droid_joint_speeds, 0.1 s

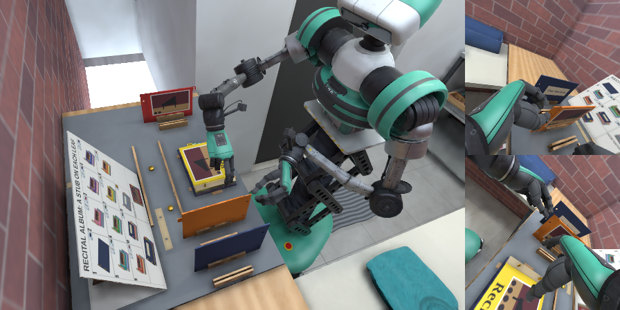R joints 53 18 -50 85 73 -78 -45, 479 31 127, 3 0 -100, -3 100 0, 96, tips 15 -13 123, 24 106 124, 6 106 125, -10 41 66, -21 39 60. L joints -1 24 -43 128 -56 -96 147, 421 183 150, 91 0 -42, 0 -100 0, 13, tips 14 -33 124, 24 -60 125, 7 -60 125, -10 -40 66, -21 -39 59. Torso joints 323. Base. Camera 750 581 868, -33 -59 -74, -92 37 11

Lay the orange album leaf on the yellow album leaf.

[-0.44, 0.58, 0.12, 0.92, -0.27, 0.45, -0.01, 0.04, 0.000, 0.093, 0.013, -0.001, -0.060, 0.008, -0.001, -0.064, 0.000, 0.000, 0.000, 0.000, 0.000, 0.000, 0.000, 0.00, -0.01, -0.03, 0.01, -0.03, -0.02, -0.01, 0.82, 0.010, 0.029, 0.000, 0.000, -0.040, 0.000, 0.000, -0.042, 0.001, 0.000, 0.000, 0.000, 0.000, 0.000, 0.000, 0.000, 0.000, 0.000, 0.00]
